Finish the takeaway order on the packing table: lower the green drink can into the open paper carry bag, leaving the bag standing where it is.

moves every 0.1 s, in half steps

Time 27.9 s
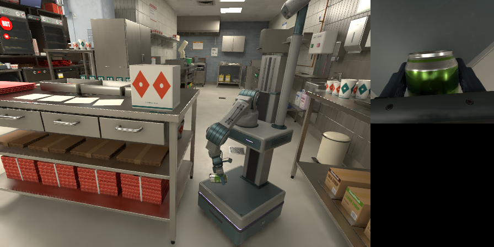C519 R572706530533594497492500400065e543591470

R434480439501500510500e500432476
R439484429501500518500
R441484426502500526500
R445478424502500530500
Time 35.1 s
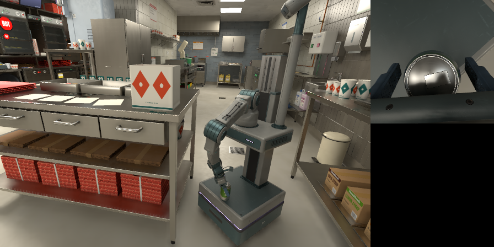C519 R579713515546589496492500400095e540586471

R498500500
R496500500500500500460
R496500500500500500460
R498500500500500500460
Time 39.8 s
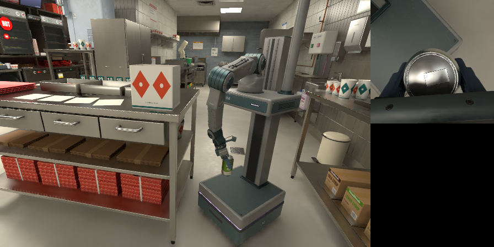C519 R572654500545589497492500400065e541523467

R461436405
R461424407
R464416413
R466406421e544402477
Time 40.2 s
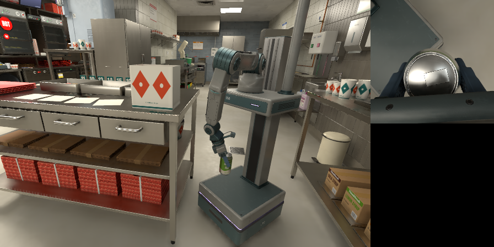C519 R565638482545589497492500400065e545503463

R469400430
R472394438
R476388448
R479384458
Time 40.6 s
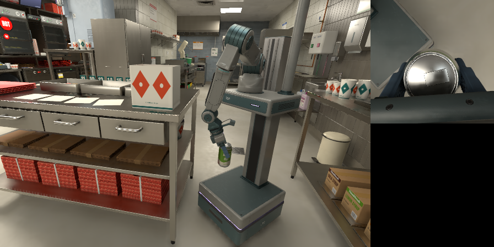C519 R559616470545589497493500400065e555482461

R482380465e551400512
R486378475e553402518
R487376481500502500500e552402528
R489376485500508500500e547404539
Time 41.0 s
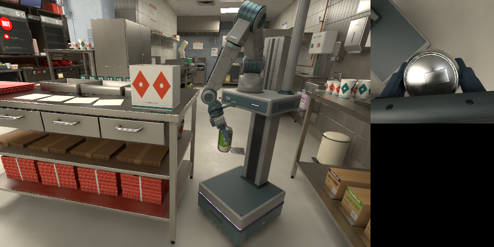C519 R556591465545589496492500400065e565461465

R489374485500516500500e547406547
R489374485500534500500
R489376483500552500500
R487376481498562498500
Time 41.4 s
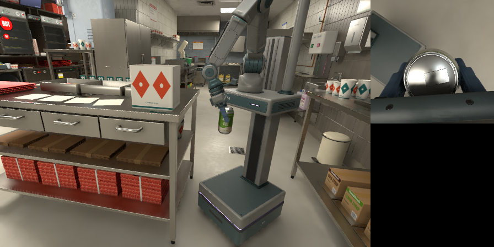C519 R553566461542590484465500406065e575441476

R487376481498564498500
R487376481500562500500e560420592
R485376483500562500500e563428599
R483376483500564500500
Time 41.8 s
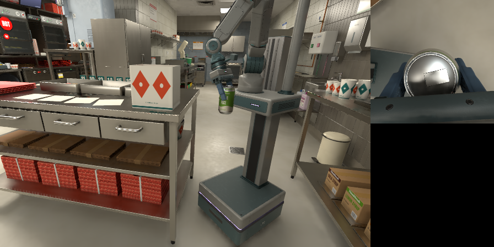C519 R550540458531589467428500431065e586424496

R479376486500564500500
R472376492500564500500
R466378498500564500500
R456382505500564498500
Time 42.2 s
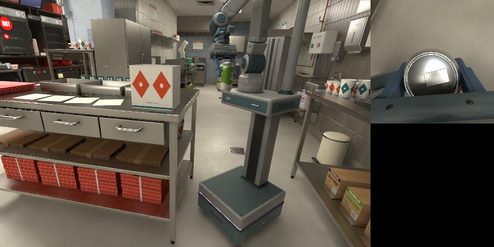C519 R545515456513590457405500469065e594414523

R443388512498564498500
R430396523500566500500
R419404534500566500500
R409418546500566500500
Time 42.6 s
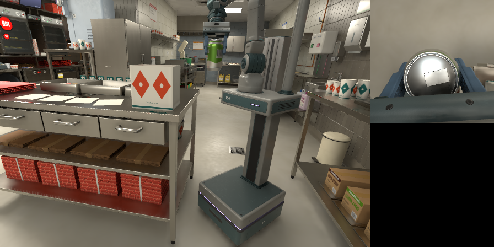C519 R530494462494589455401500515065e593412546

R402434553500564500500
R396452559500564500500
R393464565500564500500
R391478570502566500500
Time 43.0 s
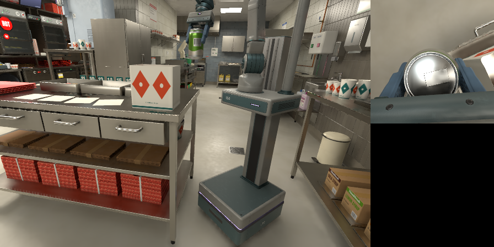C519 R508484474475589462418501557065e594412546

R390488574502566502500
R392496577502564502500
R392500579500564500500
R392502579500564500500e467512405
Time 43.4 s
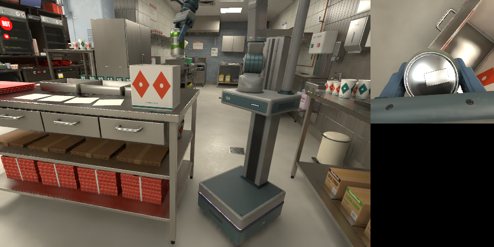C519 R486484490461589477451501587065e591412534

R392504579500564500500
R394502577502564502500e446532384
R398502579502564502500e431550369
R407500570502558502500e425566364
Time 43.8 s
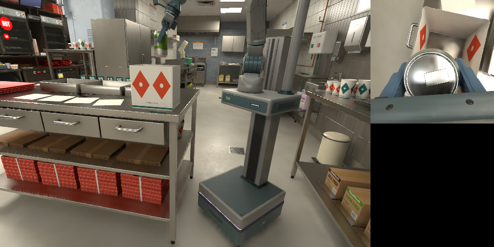C519 R464485506455589497494501600065e580419511

R420500558502550502500e419580374
R439498546500540502500e427580401
R457498535500528502500e441570428
R479496519e465542461
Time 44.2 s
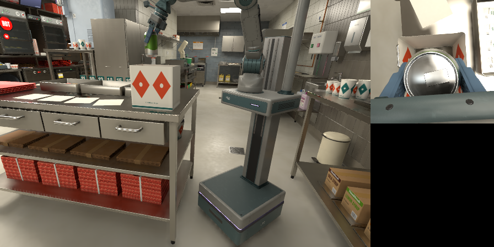C519 R452485514456589508519500598065e565434490

R494498506502504500500e487516485
hold
hold
R494528498e489520483
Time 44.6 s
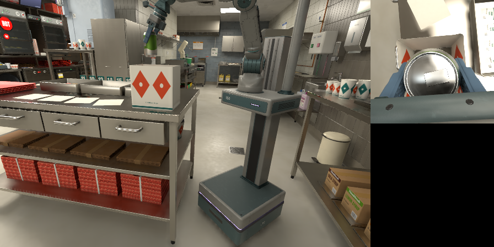C519 R452486514456589509520500598065e563436488

R488560497e480534471
R482588497e476538472
R482596497e477532480
R490604499e479530482
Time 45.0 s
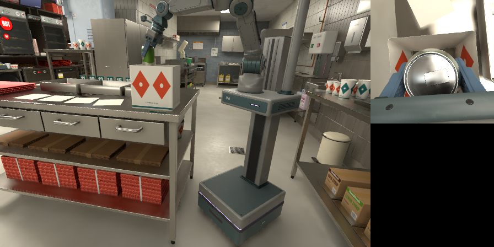C519 R448504514456589509520500598065e559443483

R494606498
R498606498
R500604500
R502604500
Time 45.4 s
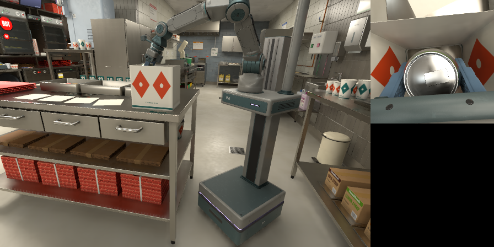C519 R448527513456589509520500598065e554449480

R502602500
R502592500
R502578500e476530494
R502558500e482524495
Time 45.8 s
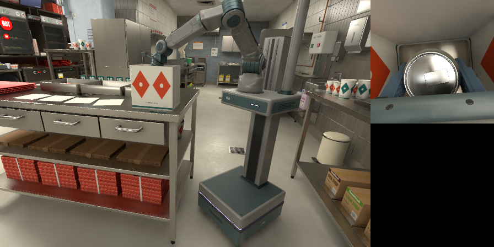C519 R448545514456589509520500598065e549455479

R502540500e486516497
R500524502
R500514500
hold
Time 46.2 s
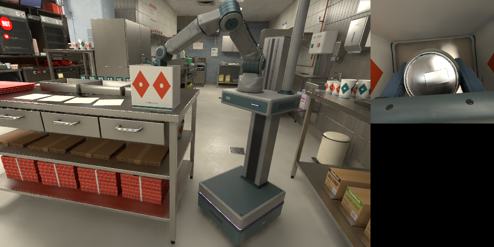C519 R448550514456589509520500598065e547458479

R502500500
hold
hold
R500500500500500500523
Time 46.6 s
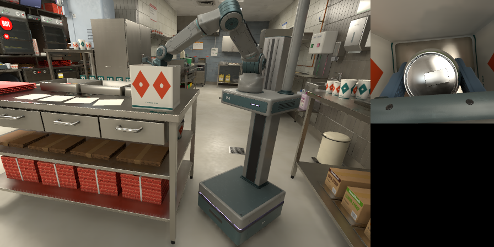C519 R448550514456589509520500598065e547458479

hold
hold
hold
hold
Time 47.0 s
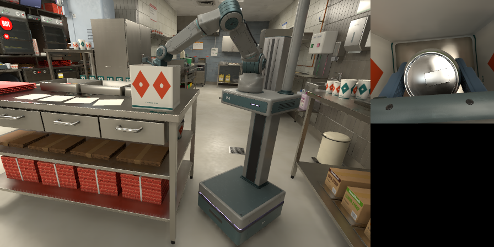C519 R448551514456589509520500598083e547458479

hold
hold
R500482500
R500454500
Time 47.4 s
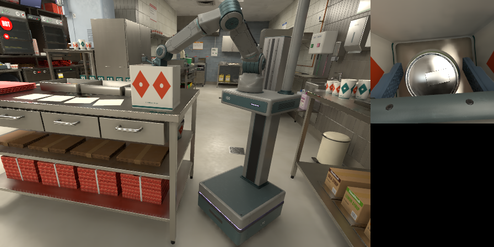C519 R448548514456589509520500598088e547458479

R500422500
R502404500
R502394500
R502390500
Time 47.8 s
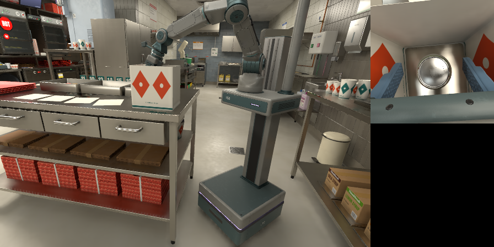C519 R448528514455589509520500598088e553451480

R508390499e532470506
R516392497500500500522e538470505
R530396494
R543400493
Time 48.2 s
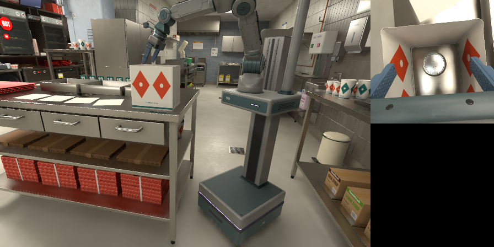C519 R452506513455589509520500598110e561444481

R547414491
R545434491e546478497
R530458494e531494490
R514482497
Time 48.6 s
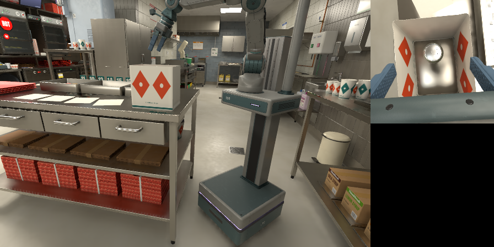C519 R460494511455589509520500598110e571439481

hold
hold
hold
hold
hold
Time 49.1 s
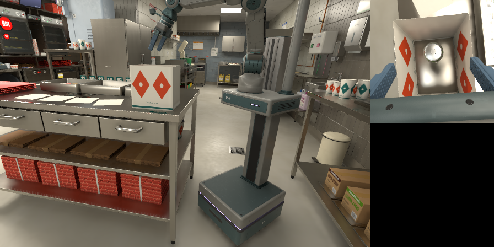C519 R460494511455589509520500598110e571439481

hold
hold
hold
hold
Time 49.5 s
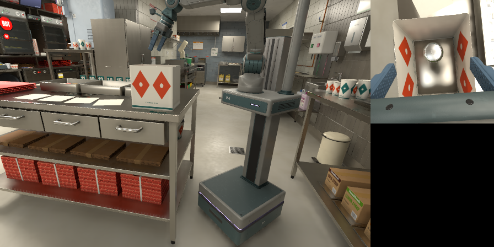C519 R460494511455589509520500598110e571439481

hold
hold
hold
hold
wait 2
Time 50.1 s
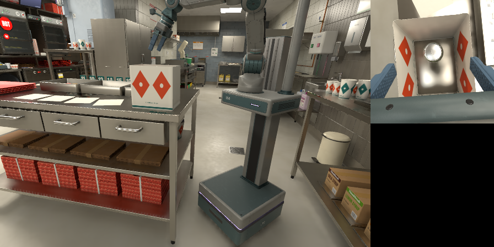C519 R460494511455589509520500598110e571439481

done
